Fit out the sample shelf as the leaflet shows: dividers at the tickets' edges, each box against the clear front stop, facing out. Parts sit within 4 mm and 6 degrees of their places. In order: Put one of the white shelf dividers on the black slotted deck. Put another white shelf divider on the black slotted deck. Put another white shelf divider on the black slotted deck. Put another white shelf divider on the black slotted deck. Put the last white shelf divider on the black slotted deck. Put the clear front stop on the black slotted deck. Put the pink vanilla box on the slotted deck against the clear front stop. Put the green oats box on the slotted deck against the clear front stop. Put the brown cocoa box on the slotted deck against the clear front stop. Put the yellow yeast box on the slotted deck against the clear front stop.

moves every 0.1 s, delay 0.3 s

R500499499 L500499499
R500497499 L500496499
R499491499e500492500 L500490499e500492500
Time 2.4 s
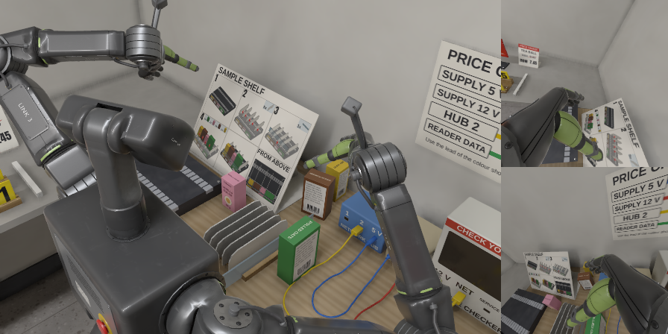C537 R540634438442559556572505569096t515488623i521606624m504606625r487607622l472604602e569664349 L454620510556561557579481442096t515512623i521394624m504394625r487393622l472396602e374595464

R499483499e500484500 L499483499e500484500
R500476499e500478501 L499477499e500479499
R500474499e501476502 L500474499e500478499
R499477499e500478501 L500477499e500479500
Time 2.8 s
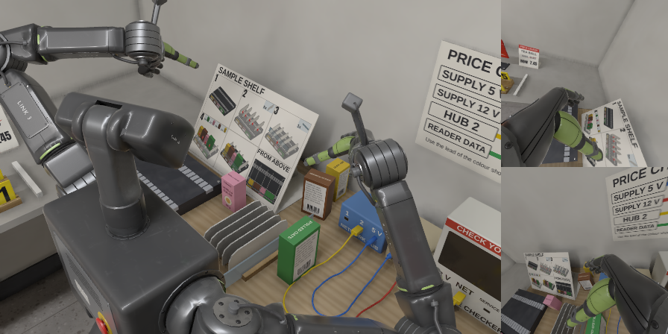C537 R540630438442559556572505569096t515488623i521606624m504606625r487607622l472604602e569660350 L454616510556560557579481442096t515512623i521394624m504394625r487393622l472396602e374592464

R499479499e500480500 L500480499e500480500
R500480499e500481500 L499480499e500481500
R500480499e500481499 L499479498e500481500
R499480499e500481499 L499480498e500481500
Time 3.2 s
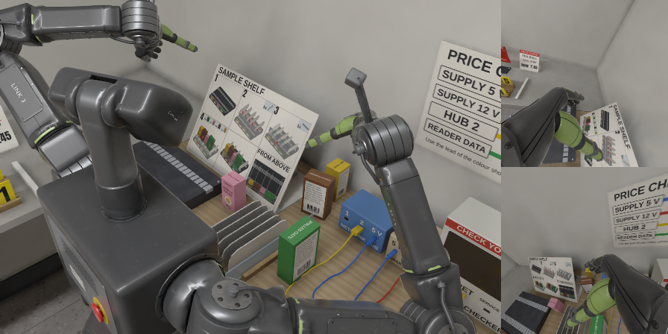C537 R540620438442559556572505569096t515488623i521606624m504606625r487607622l472604602e569650350 L454606510556561556579481442096t515512623i521394624m504394625r487393622l472396602e374582464

R499483498e500483498 L500483499e500481501
R499490498e499490497 L500490499e500486502
hold
L499499498
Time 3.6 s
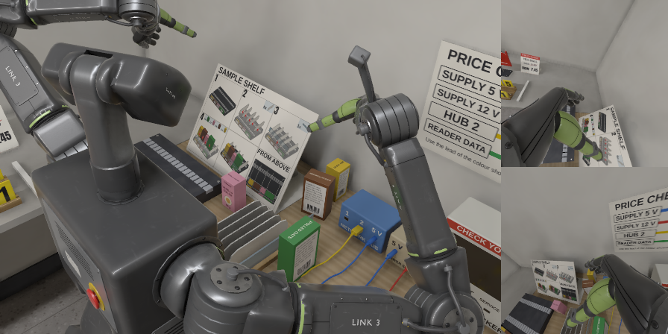C537 R540612438442559556572505569096t515488623i521606624m504606625r487607622l472604602e569642350 L454597511556561557579481442096t515512623i521394624m504394625r487393622l472396602e374574464

hold
hold
hold
R500499499 B498503502
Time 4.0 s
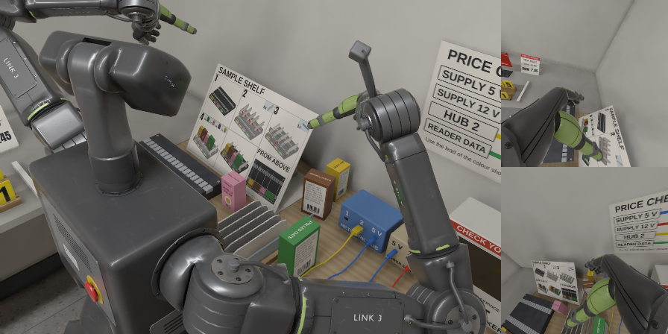C537 R540611438442559556572505569096t515488623i521606624m504606625r487607622l472604602e569641349 L454597510556561556579481442096t515512623i521394624m504394625r487393622l472396602e374572464

B493513507
B486525514
B479535521
B474543526
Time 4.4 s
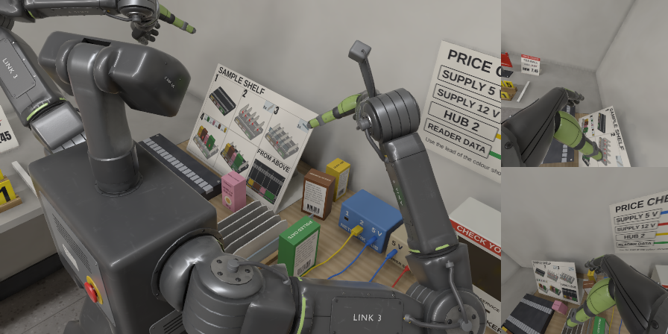C537 R539612439442559556572505569096t515488623i521606624m504606625r487607622l472604602e567641351 L453597511555561557580482442096t515512623i521394624m504394625r487393622l472396602e371572464

B471550529
B470552529
B470550529
B473545527
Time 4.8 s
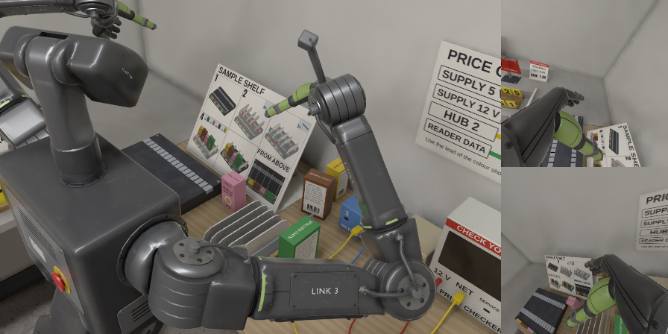C537 R511611452438559551566505575096t515488623i521606624m504606625r487607622l472604602e548641367 L420597517551560561584481449096t515512623i521394624m504394625r487393622l472396602e343573465

B477539523
B482530518
B489518511
hold
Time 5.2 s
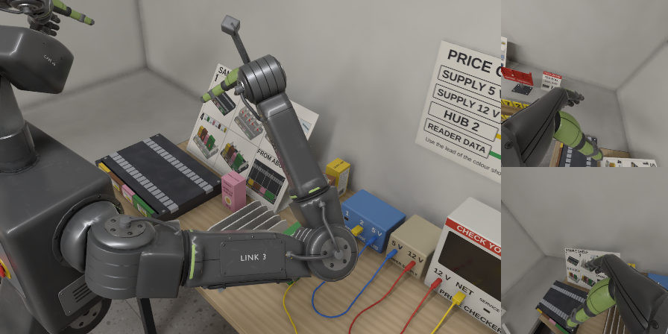C537 R482611465434559546560505580096t515488623i521606624m504606625r487607622l472604602e526641382 L386597522546560565588481456096t515512623i521394624m504394625r487393622l472396602e315572463

hold
hold
hold
hold
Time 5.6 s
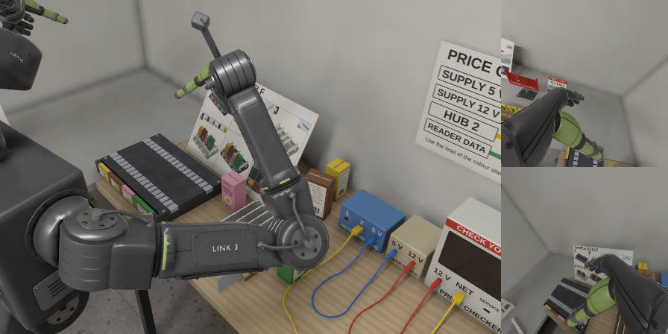C537 R475611466433559545559505581096t515488623i521606624m504606625r487607622l472604602e521641384 L378596522545560566588481457096t515512623i521394624m504394625r487393622l472396602e309571462

hold
hold
hold
hold
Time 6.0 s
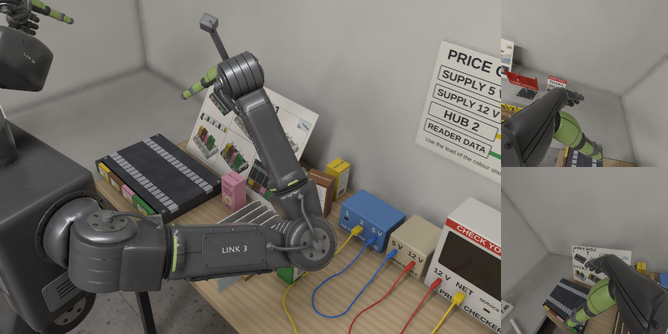C537 R476611467433559545558505581096t515488623i521606624m504606625r487607622l472604602e521641385 L379597522545561566588481457096t515512623i521394624m504394625r487393622l472396602e308572462

hold
R506503495500501498500
R511507491501503496500
R521513484501506493500
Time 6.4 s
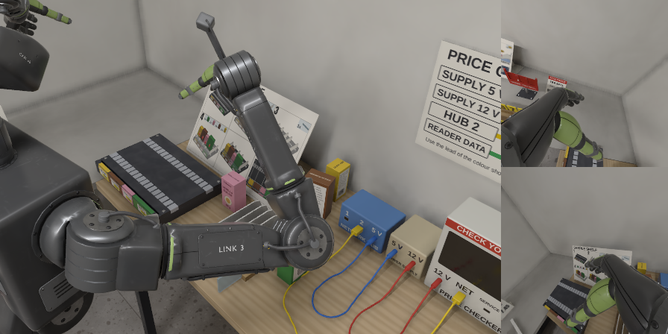C537 R476611467433559545559505581096t515488623i521606624m504606625r487607622l472604602e521641385 L379597522545561566588481457096t515512623i521394624m504394625r487393622l472396602e308572462

R531519479502508490500
R538523477502509488500
R539525476502509487500
R539526476502510487500
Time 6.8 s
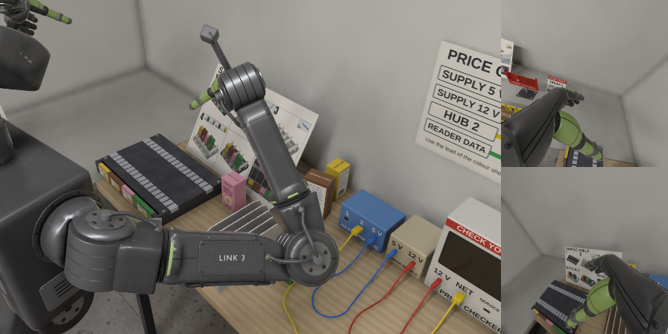C537 R486618461444565551565497576096t515488623i521606624m504606625r487607622l472604602e522644373 L379597522545561566588481457096t515512623i521394624m504394625r487393622l472396602e308572462

R538525476501510488500
R538525476501510488500
R536524478502510488500e485494447
R529520482501508490500
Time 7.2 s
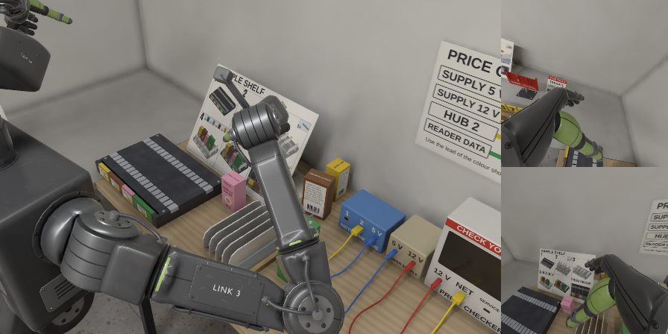C537 R504629451465573559574482565096t515488623i521606624m504606625r487607622l472604602e520647349 L379597522545561566588481457096t515512623i521394624m504394625r487393622l472396602e308572462

R521515486501505493500e488481465
R518512489501505494500e490475471
R518512489500505494500e491485479
R520514488501505493500e489514488
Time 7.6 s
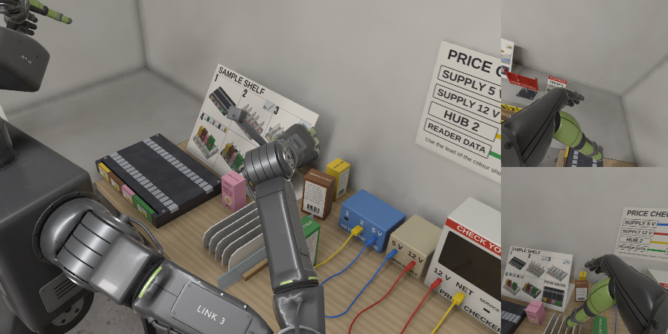C537 R518639443484575564577469556096t515488623i521606624m504606625r487607622l472604602e514642329 L379597522545560566588481457096t515512623i521394624m504394625r487393622l472396602e308572462

R525517485501507491500e485540493
R529520482501508491500e481546494
R531523481501508490500
R531523481501509490500
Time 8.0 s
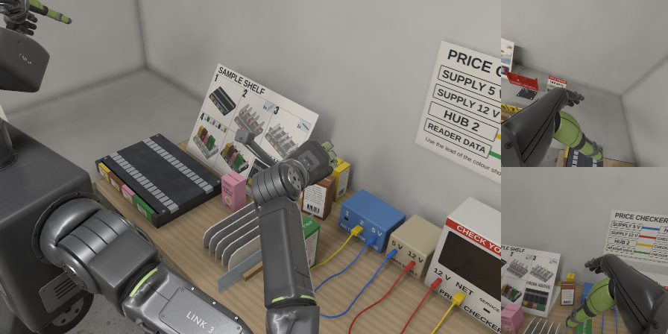C537 R528645438498576565577460550096t515488623i521606624m504606625r487607622l472604602e509646322 L379597522545560566588481457096t515512623i521394624m504394625r487393622l472396602e308572462

R524517485501507492500
R515511490500504494500
R507505496500502497500
hold
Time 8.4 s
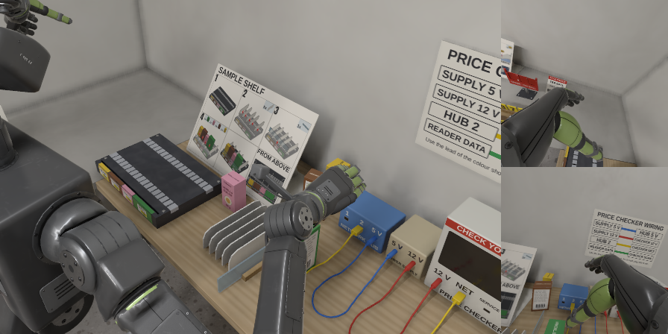C537 R541654430515573566575448540096t515488623i521606624m504606625r487607622l472604602e500661319 L379597522545560566588481457096t515512623i521394624m504394625r487393622l472396602e308572462

hold
R499499500
hold
hold
R499499500
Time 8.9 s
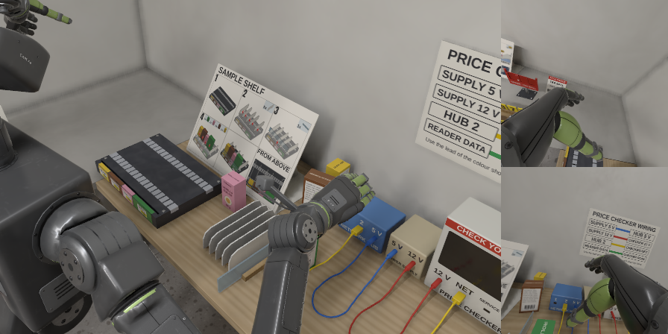C537 R543656429519573566575446539096t515488623i521606624m504606625r487607622l472604602e498663319 L379597522545560566588481457096t515512623i521394624m504394625r487393622l472396602e308572462

R498498500 L498499500
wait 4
L500500500499500499500
L500503500498501497500
L501508501496502495500
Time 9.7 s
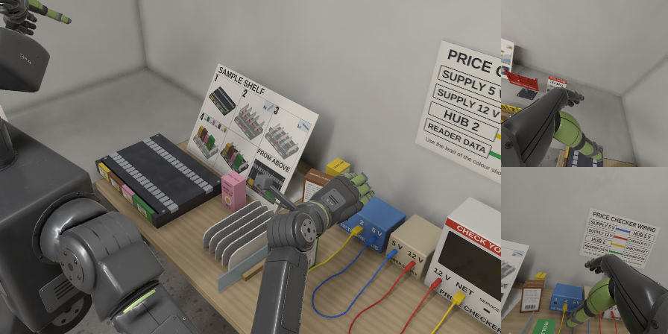C537 R543655429518573566575446539096t515488623i521606624m504606625r487607622l472604602e498663319 L378596522545561566588481457096t515512623i521394624m504394625r487393622l472396602e308573462

L502512502493502493500e494507503
L503515502491503490500e492510503
L506517501489504487500e489516506
L509520501487505484500e488521509
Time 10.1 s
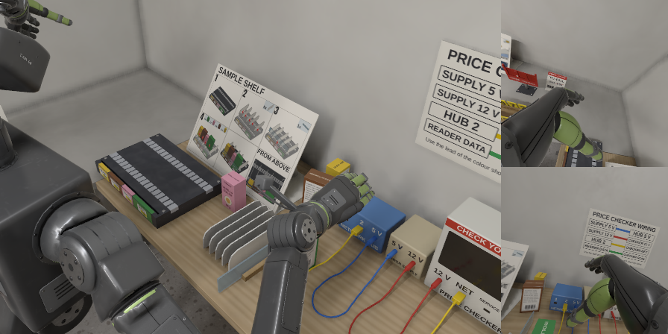C537 R543655429518573566575446539096t515488623i521606624m504606625r487607622l472604602e498663319 L380600522550561561586472457096t515512623i521394624m504394625r487393622l472396602e306575463

L512521500486505481500e487524510
L516521498484506478500e487527512
L520519496482507475500e488531513
L524517494480507473500e489535515
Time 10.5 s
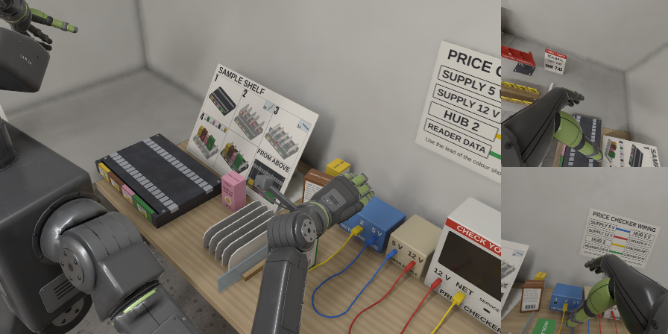C537 R543655429518573566575446539096t515488623i521606624m504606625r487607622l472604602e498663319 L385609522569557545573445459096t515512623i521394624m504394625r487393622l472396602e301584467

L529513492478507470500e491539517
R500499500 L532507491477507468500e495540518
L534501490476506466500e498544519
L535494491475506465500e503546521
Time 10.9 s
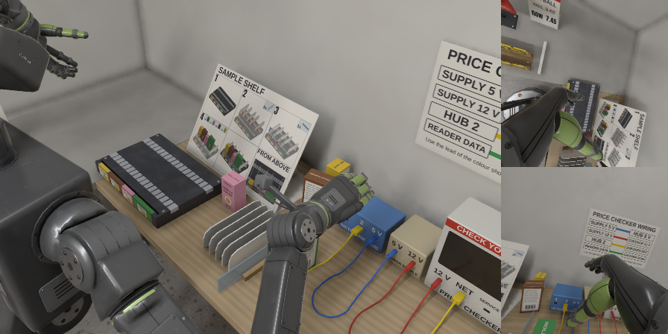C537 R543655429518573566575446539096t515488623i521606624m504606625r487607622l472604602e498663319 L396615518592533522538411475096t515512623i521394624m504394625r487393622l472396602e297599474

L535489493473506465500
L534485495470505465500e514548523
L534482498468504466500e519546523
L534481502466503467500e526545523
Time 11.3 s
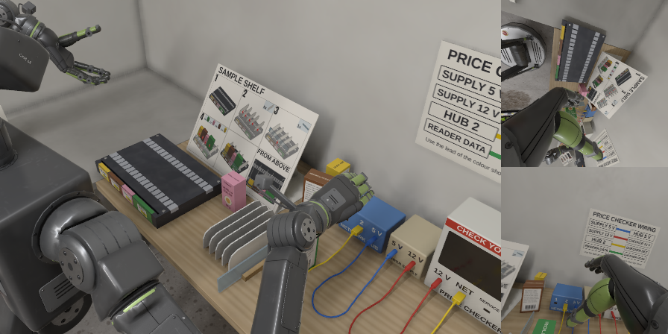C537 R543655429519573566575446539096t515488623i521606624m504606625r487607622l472604602e498663319 L412612514599487509486402513096t515512623i521394624m504394625r487393622l472396602e298619483

L535482505465503470500e532542523
L536487507463503473500e538539522
L540493507462504477500e542537520
L544500506461504482500e547533518
